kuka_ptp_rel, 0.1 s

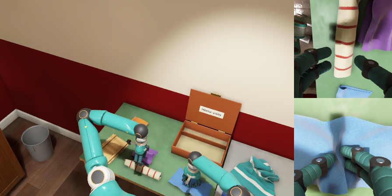R joints 139 43 -102 97 109 -70 -32, 495 -3 18, 0 0 -100, -33 94 1, 9, tips 0 -20 146, 12 3 147, -12 9 146. L joints 147 98 -95 136 -67 87 88, 371 246 120, 2 0 -100, 94 35 1, 33, tips 0 25 145, 12 -25 146, -12 -25 146. Torso joints 299. Base. Camera -217 -385 1336, 53 53 -66, 71 -70 0

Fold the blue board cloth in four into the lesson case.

R: PTP_REL {A1 0.03, A2 -0.01, A3 0.00, A4 0.03, A5 -0.01, A6 0.00, A7 0.05}
R: GRIP(0.4)
R: SET_thumb({thumb_x 0.0, thumb_y 6.8, thumb_z -2.6})
R: SET_index({index_x 0.0, index_y -4.6, index_z -2.3})
R: SET_middle({middle_x 0.0, middle_y -4.6, middle_z -2.0})
L: PTP_REL {A1 0.01, A2 0.06, A3 0.01, A4 0.05, A5 0.00, A6 0.01, A7 -0.01}
L: GRIP(33.1)
